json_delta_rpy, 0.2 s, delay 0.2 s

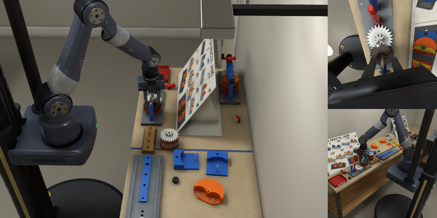R 402 216 880, 0 1 -100, 99 14 0, 42. Base. Camera 527 -1120 2022, -4 75 -67, 100 4 -2

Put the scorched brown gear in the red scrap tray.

{"arm": {"position": {"x": 0.2, "y": -0.5, "z": -1.6}}}
